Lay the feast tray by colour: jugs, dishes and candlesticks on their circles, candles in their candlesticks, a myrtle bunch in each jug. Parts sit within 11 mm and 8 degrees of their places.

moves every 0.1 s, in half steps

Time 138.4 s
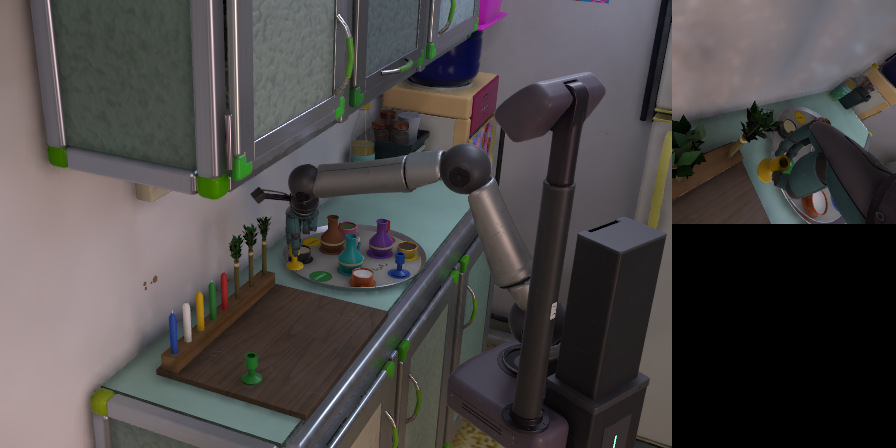C524 R479719699500600499488501599016t515531624i524562626m506561625r490543556l478542551e565646637

R492490642
R497496642
R502500642
R510508641
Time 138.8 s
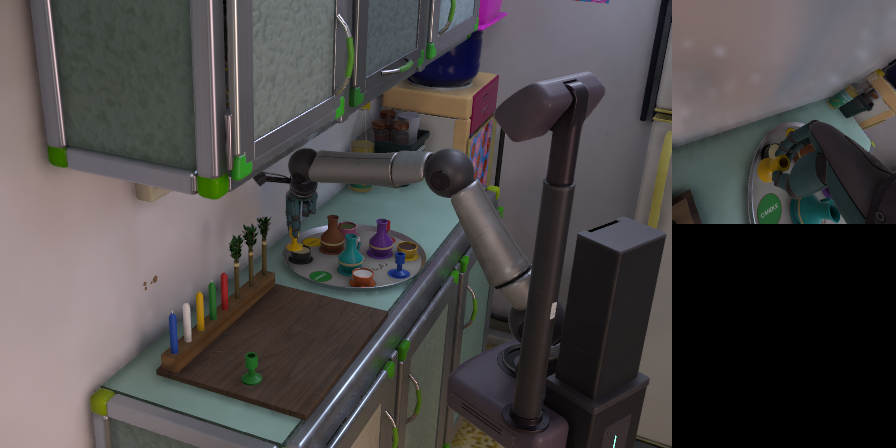C524 R478719723500600499488501599016t515531624i524562626m506561625r490543556l478542551e559652648

R519516640
R529524636
R536532631502500501500
R540534616
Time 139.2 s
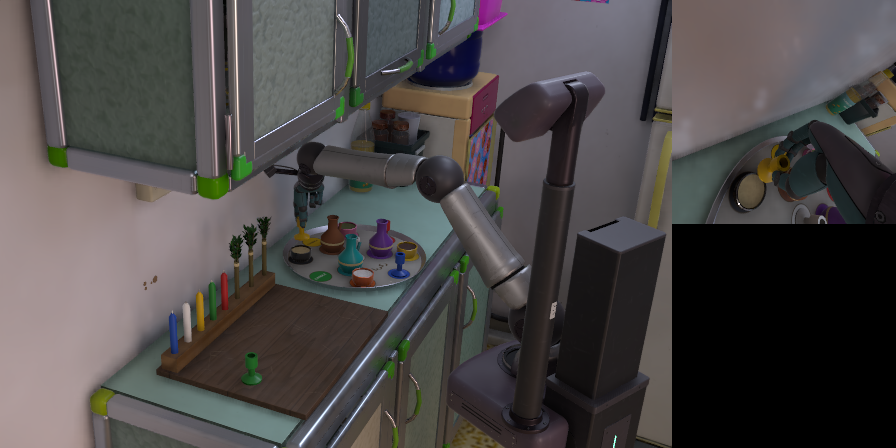C524 R482724746500600499488501599016t515531624i524562626m506561625r490543556l478542551e556661661

R537534599
R531530574
R526524555
R518516532
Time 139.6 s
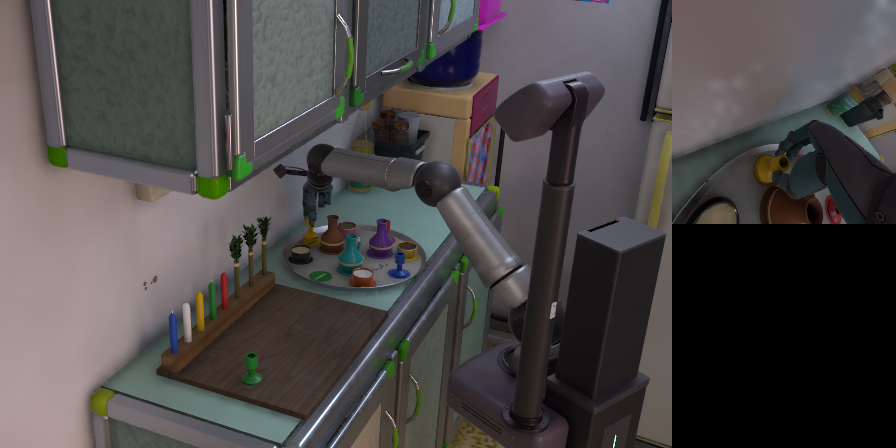C524 R487729758500600500488500599016t515531624i524562626m506561625r490543556l478542551e557667669

R512510517
hold
hold
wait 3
R503500500
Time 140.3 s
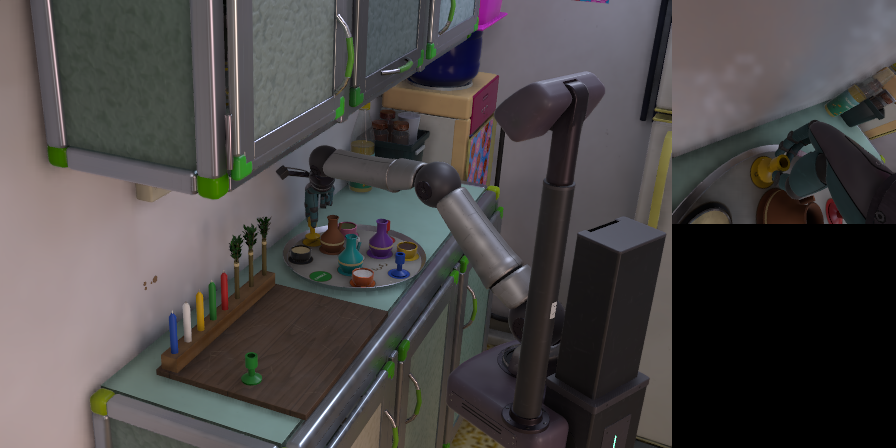C524 R488730760500600500488500599016t515531624i524562626m506561625r490543556l478542551e557668670

R506508499501500506500
R507516500501500508500
R507518500
R504518501t501507498i499495499m500497499
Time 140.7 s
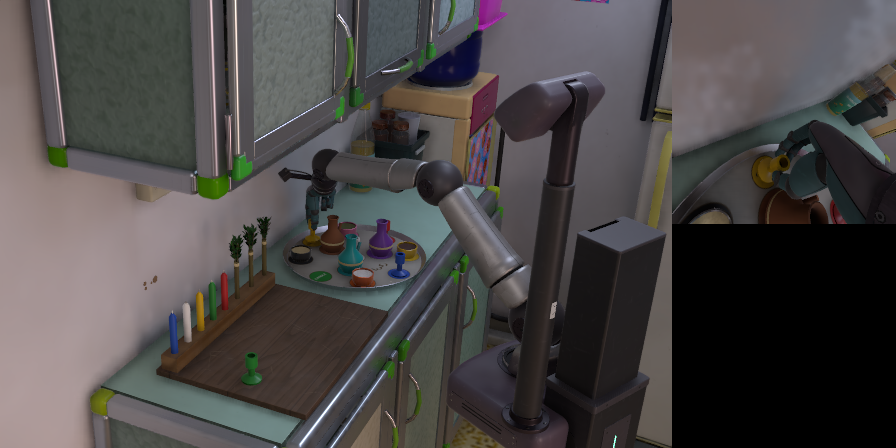C524 R488732760497600500488499599016t515531624i524562626m506561625r490543556l478542551e558666670

R503512500t500501500i500499500m500499500
R503508500t500498500i500502500m500502500
Rt500496500i500504500m500504500
Rt500493500i500509500m500509500r500499501l500499501
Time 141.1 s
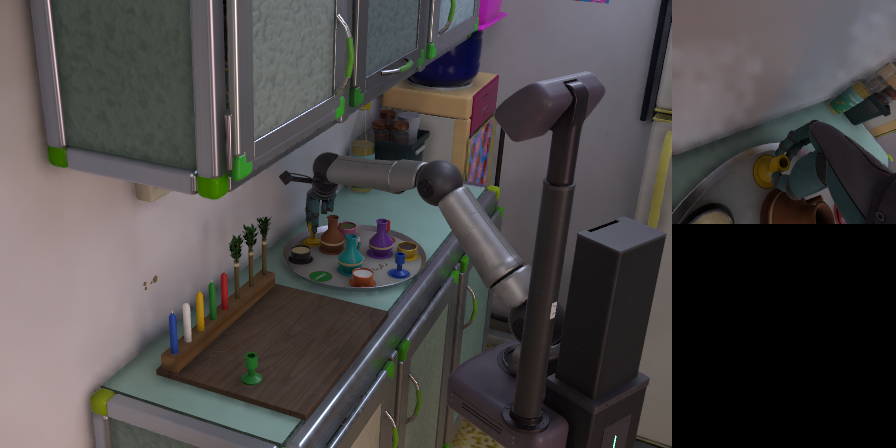C524 R488734760496600501488499599020t514528624i524564626m506563625r490543556l478542551e558667670

Rt500491500i500510500m500511501r500499502l500500503
Ri500507499m500508500r500498506l500499504
Rt501497500r500499504l501497504
Rr500497504l501498505
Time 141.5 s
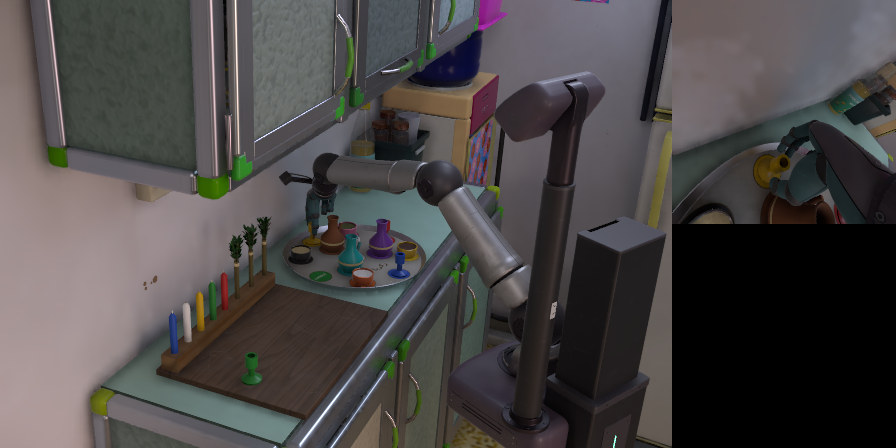C524 R488734760497600500488499599038t514520624i524573625m506573625r490541561l478540555e558667670

R503488500r500499505
R501474498
R502456491l500500502
R500444477
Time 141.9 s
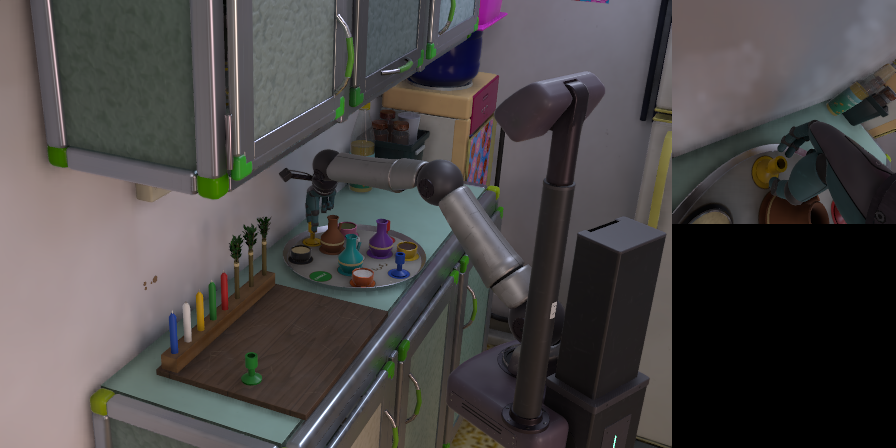C524 R488731760497600500488499599038t515521624i524574625m506573625r490540565l479539559e558666670

R496438449500498500500r500500501
R491442420500496500500
R488456390500496500500
R486470373500494500500t500499500m500501500
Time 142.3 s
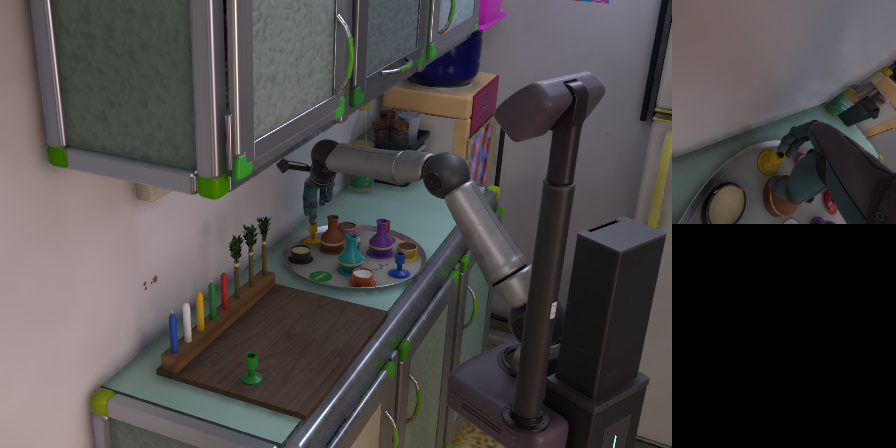C524 R486722749496600500486499599038t515521624i524574625m506573625r490540566l478539560e560658662

R485482365500494500500
R485492362500492500500
R486498361498492499500
R486502361500490497500
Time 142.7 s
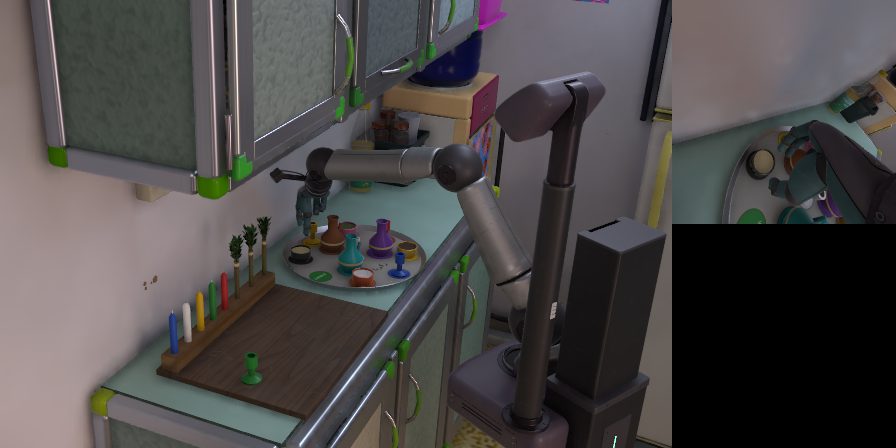C524 R483720726496600501482499598039t515520624i524574625m506574625r490540566l478539560e564650649

R485504362500490497500
R485504362501490498500
R485504362498490499500
R483502361498490499500
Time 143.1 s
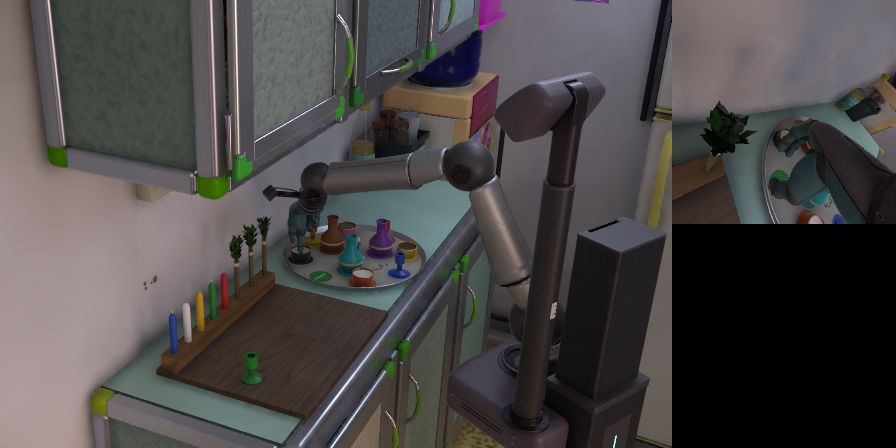C524 R481721706497600501477498597039t515520624i524574625m506574625r490540566l478539560e567645638

R483502361498490499500
R483500361498490499500
R483500361500490500500
R483500361500490500500
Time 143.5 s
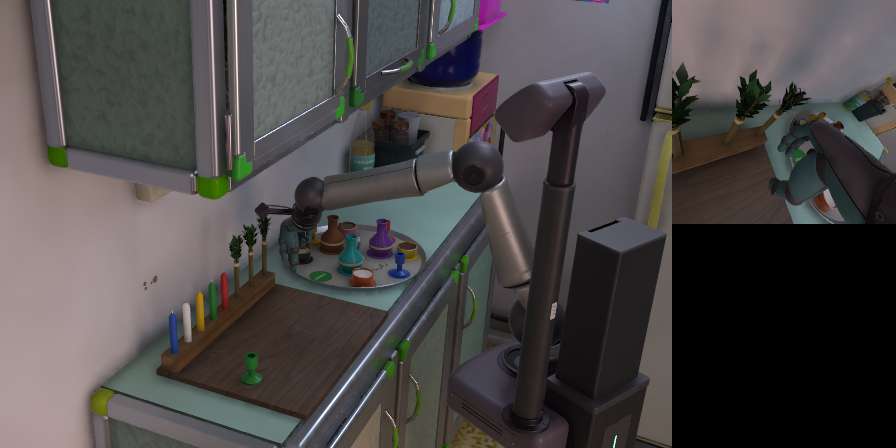C524 R477722679498600500471499596039t515520624i524574625m506574625r490540566l478539560e570642630

R482500363500490500500
R480500361500490497500
R480500361500490497500
R480502361500490497500
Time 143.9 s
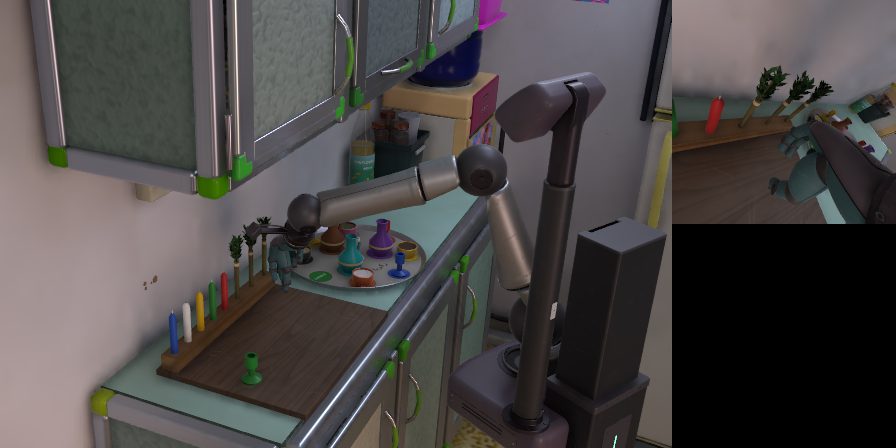C524 R473722656499600500466499594039t515520624i524574625m506574625r490540566l478539560e570642624

R480500361500490500500
R480500361500490500500
R480500361500490500500
R480500361498490499500
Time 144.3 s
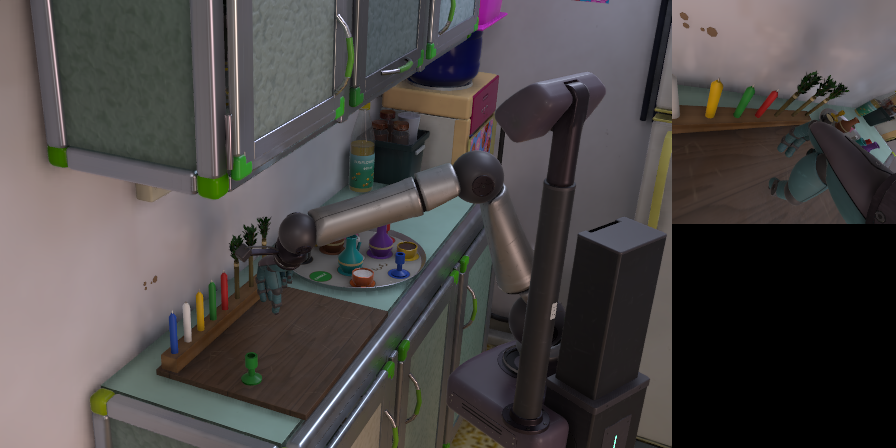C524 R470722636499600501461499592039t515520624i524574625m506574625r490540566l478539560e567643618

R482500363498492499500
R481500367498492499500
R484502377500494500500
R485502391500494500500
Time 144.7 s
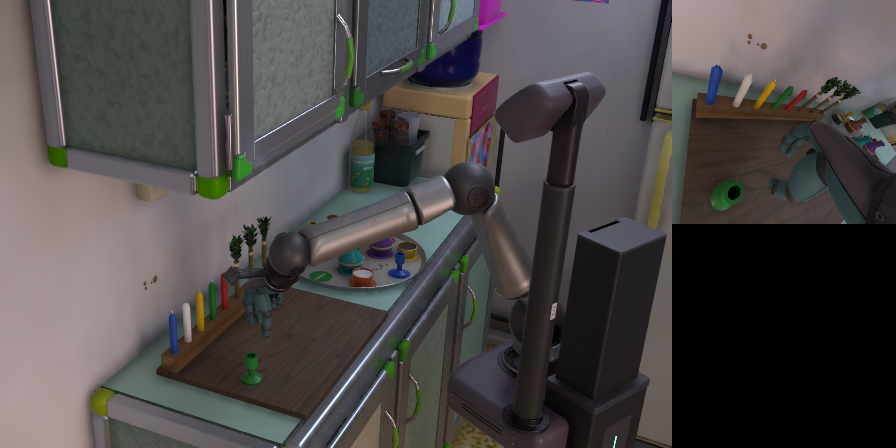C524 R465723610500600500456500590039t515520624i524574625m506574625r490540566l478539560e562647611

R490502414
R491502436
R494502458
R498502476
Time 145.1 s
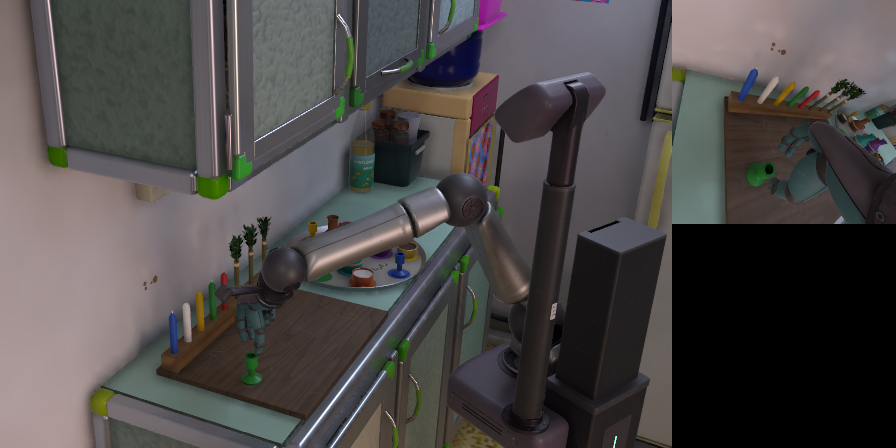C524 R463723598500600500455500589039t515520624i524574625m506574625r490540566l478539560e559650607

R501502488
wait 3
R502498501
hold
hold
R502502501
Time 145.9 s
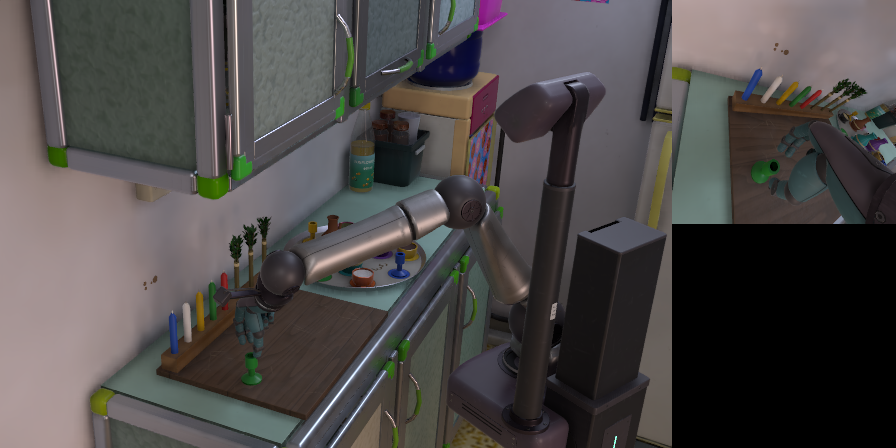C524 R463724596500600500455500589039t515520624i524574625m506574625r490540566l478539560e558650606

R502512501
R502526501
R502536501
R502540501t500510500i500492500m500491500
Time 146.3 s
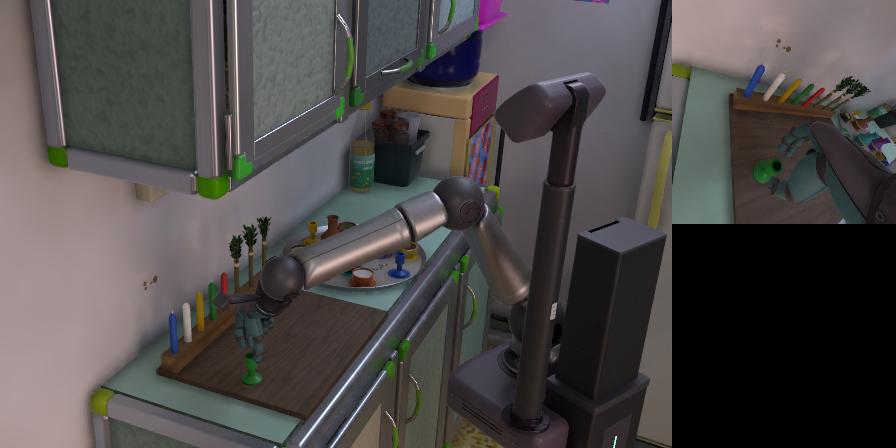C524 R463727596500600500455500589039t515520624i524574625m506574625r490540566l478539560e557651606

R502532501t500512500i500489500m500489500
R502520501t500505500i500496500m500496500
Rt500504500i500496500m500495500
R503502500t500504500i500496500m500496500
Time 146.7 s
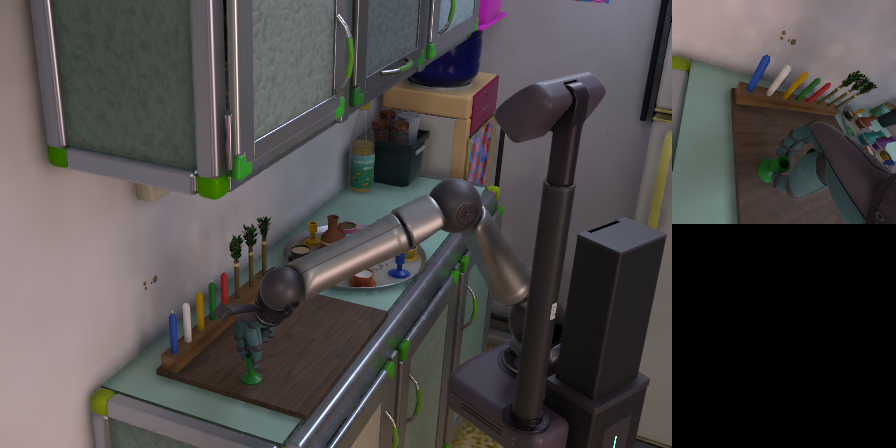C524 R463731597500600500455500589023t515528625i524566625m506566625r490540566l478539560e556652605

Rt500504500i500496500
Rt500499500i500496500m500495500
Rt500503499i500499500m500499500
Rt500508497i499497499m500497498r500500499l501500499
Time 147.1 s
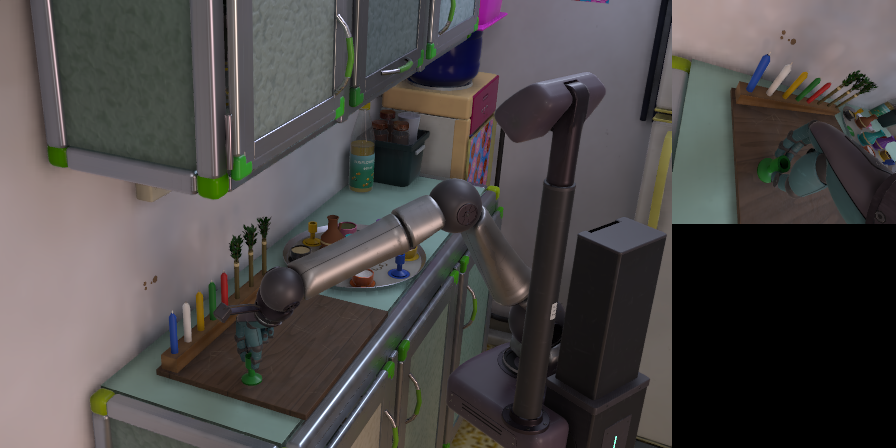C524 R463732596500600500455500589018t515529625i524562625m506562626r490540566l478539560e556652605

Rt501514496i499496498m500496497r500500497l501500497
Rt501515496i499495498m500495497
Rr500500497
Rr500500497l501500497
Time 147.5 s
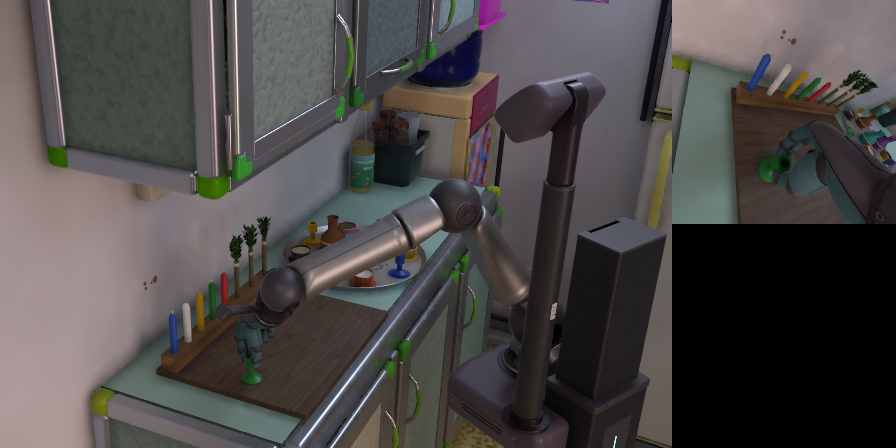C524 R463732596500600500455500589015t515532624i524563625m506562625r490540563l479539557e556652605

hold
Rr500500497
Rr500500497l500500498
hold
R502488501
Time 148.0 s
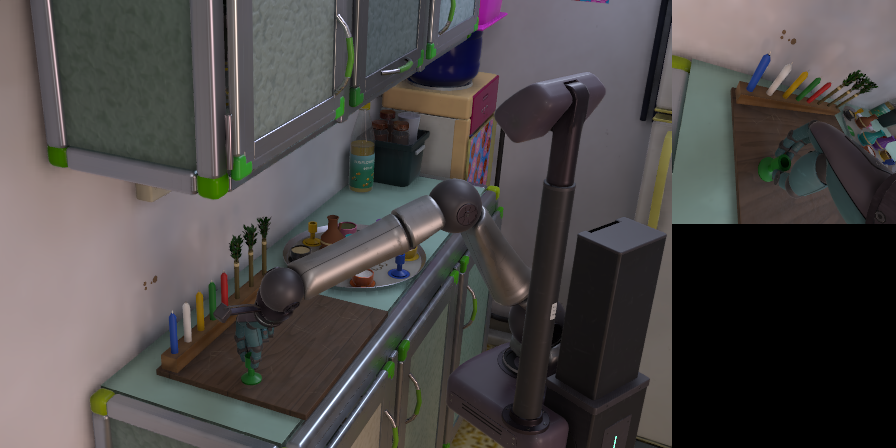C524 R463732596500600500455500589015t515532624i524563625m506563625r491540559l479539553e556652605

R502476504r500501498l500501498
R507458518
R512446537
R522446567500498500500m500494498r499501499l500501499
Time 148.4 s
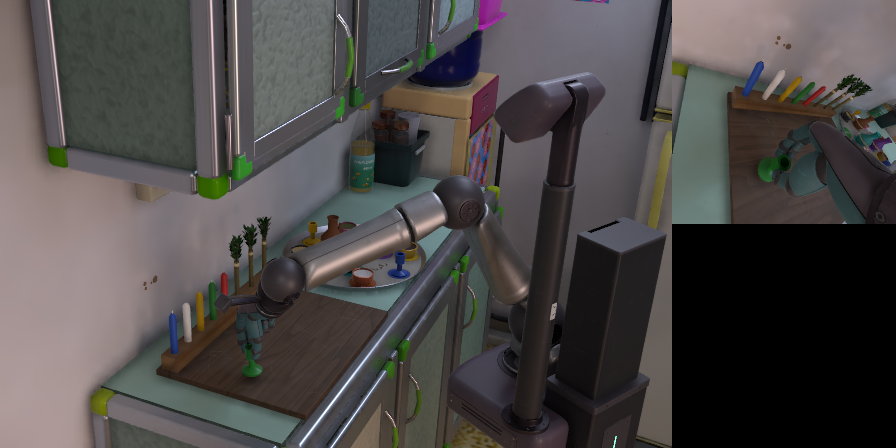C524 R463727599500600500455500589015t515532624i524563625m506563625r491540557l479540552e558650607

R528454595500496500500
R534468617500494500500
R537480629500492500500r500502499l500501500
R538490635500490500500
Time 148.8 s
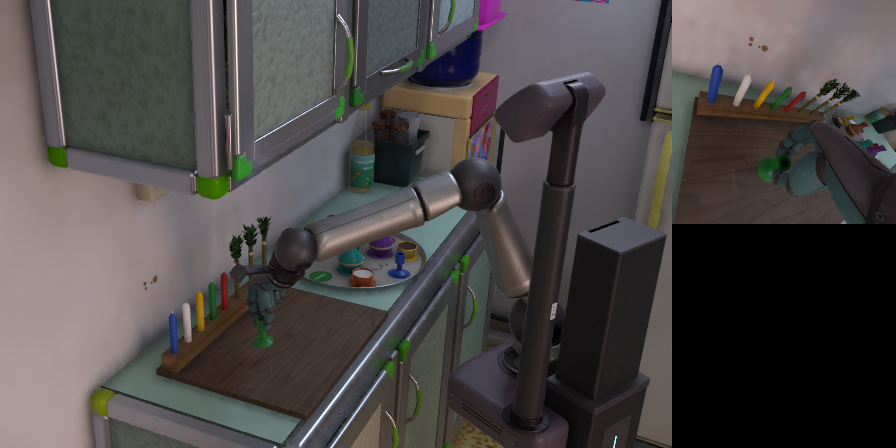C524 R468721616500600500452500588015t515532624i524563625m506563625r490541556l478541551e567644614

R539496636500490500500
R541500634500490500500
R541502634500490500500
R539500636500490500500
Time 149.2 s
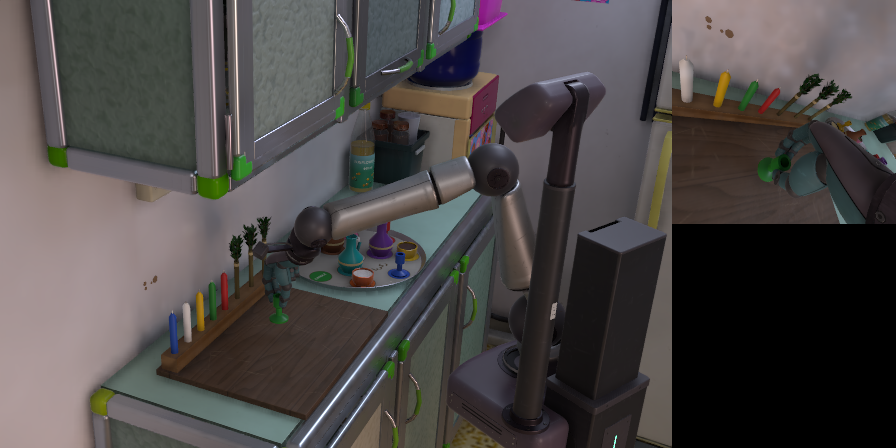C524 R475721639500600500447500585015t515532624i524563625m506563625r490543556l478542551e576639621

R539498636500490500500
R538498635502490501500
R539502633502488501500
R539508633502488501500
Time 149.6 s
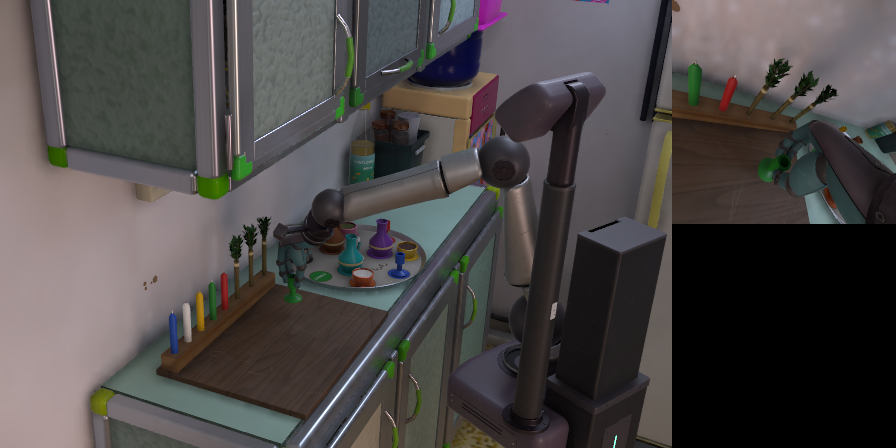C524 R481721662500600500442500581015t515532624i524563625m506563625r490543556l478542551e581638627

R539514633500490500500
R539518633500490500500
R539520633500492500500
R538520632502492501500
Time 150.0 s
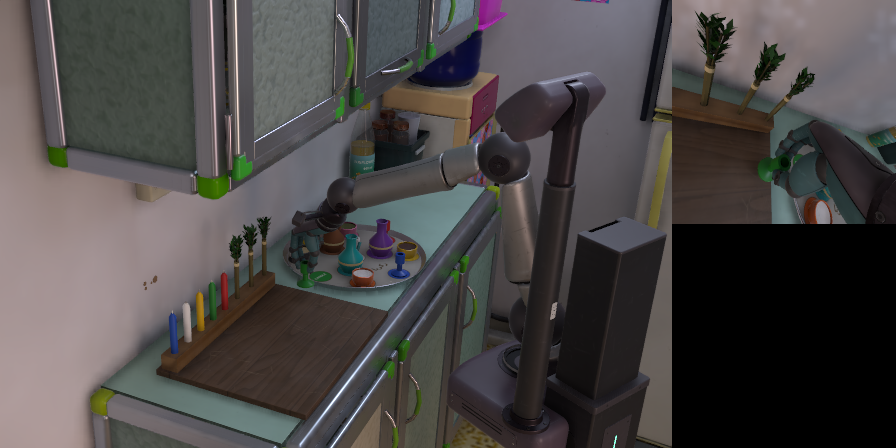C524 R487724684501600500437501577015t515532624i524563625m506563625r490543556l478542551e582638633

R536520628502492501500
R532520613
R529520597500494500500
R522516573
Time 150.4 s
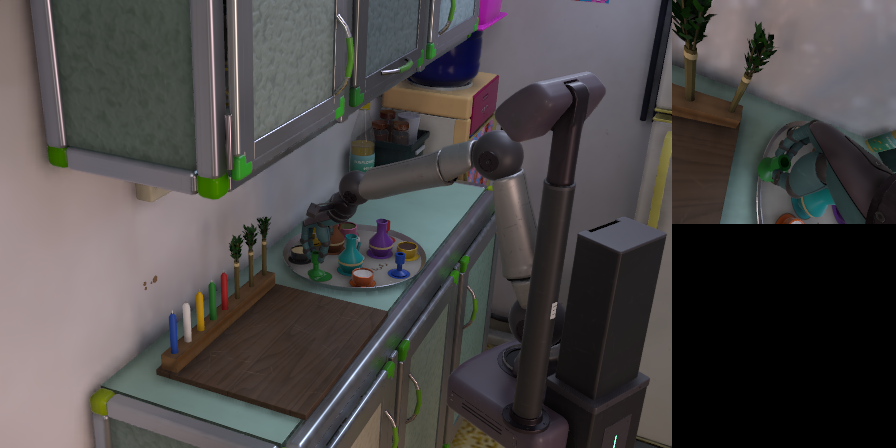C524 R492728704500600500434500575015t515532624i524563625m506563625r490543556l478542551e581640641

R517510553
R511506531
R508504516
R506500509
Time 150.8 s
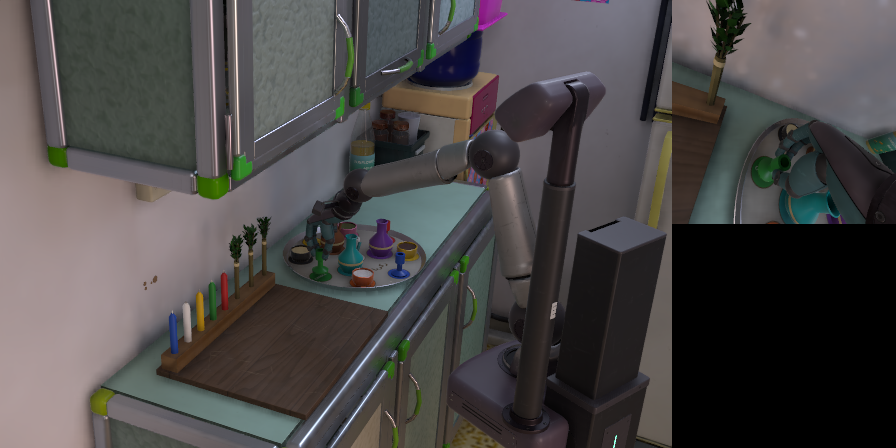C524 R494730711501600500433501574015t515532624i524563625m506563625r490543556l478542551e580641645

hold
hold
hold
hold
R502502497502500501500
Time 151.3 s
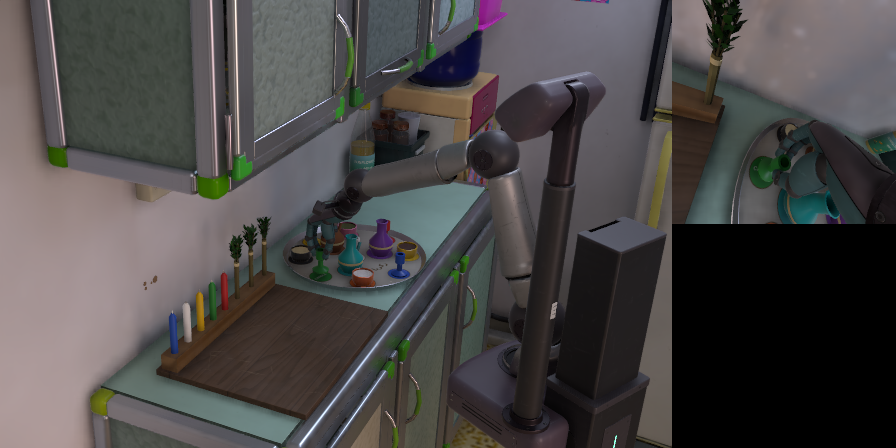C524 R494730712500600500433500574015t515532624i524563625m506563625r490543556l478542551e580641645

R504510495503500502500
R505516496
R505520496502500504500
R504518498t501507498i499497499m500496499
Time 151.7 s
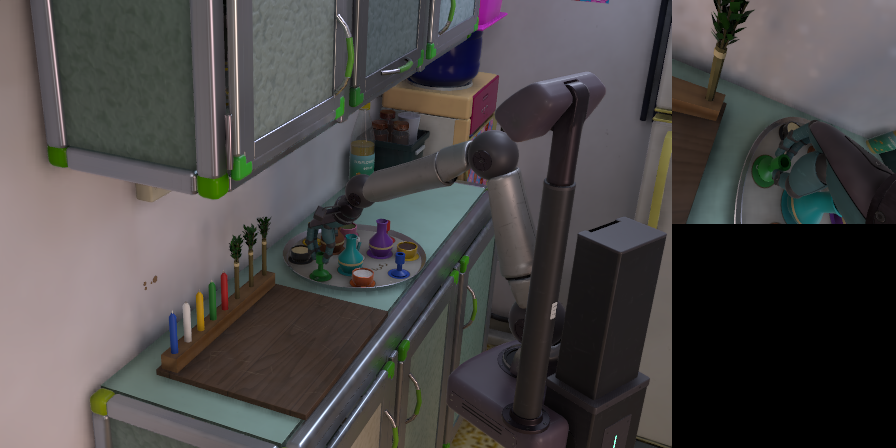C524 R495733711499600501433498574015t515532624i524563625m506563625r490543556l478542551e579641645

R504514498t500501500i500499500m500499500
Rt500498500i500502500m500502500
R503502500t500496500i500504500m500504500
Rt500491500i500508500m500508500r500499501l500499501
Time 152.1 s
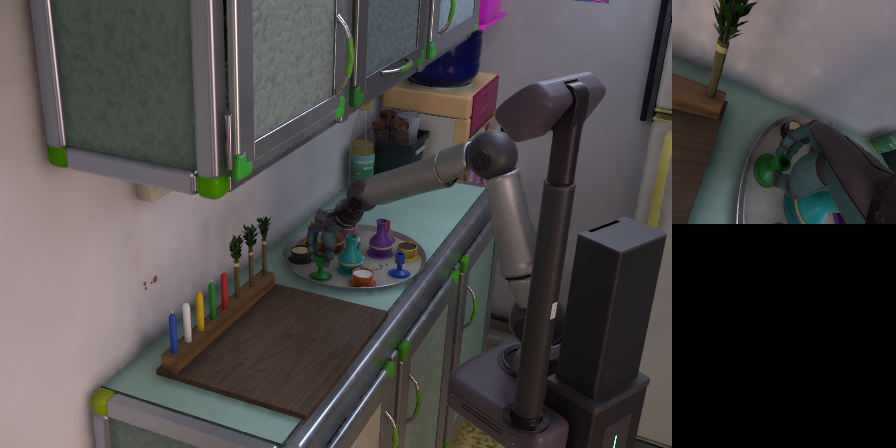C524 R495734711498600501433498574022t515529624i524566625m506566625r490543556l478542551e579641645

Rt500489500i500511500m500510500r500497503l500500503
Rt500492500i500506500m500506500r500498506l500499504
Rl501497504
Rr500500503l501498505
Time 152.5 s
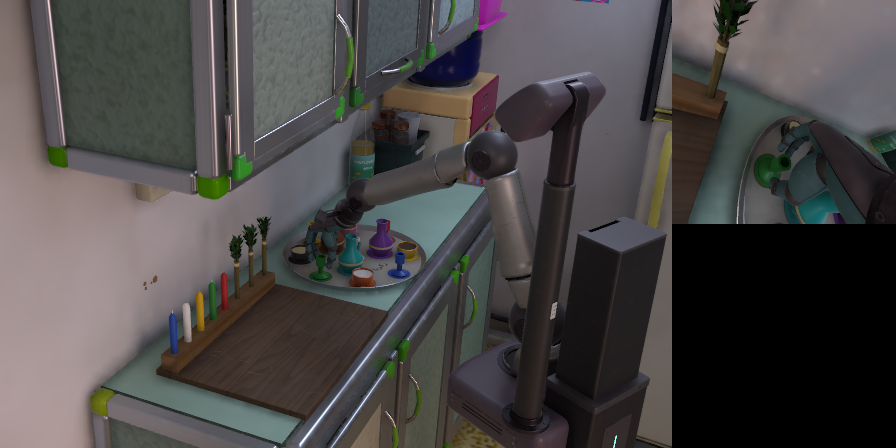C524 R495735711498600501433498574038t515520624i524574625m506573625r490540561l478540556e579642645

R503488500r500500502
R503474500r500500502
R499454492r500500502l500500502
R494438478r500500502
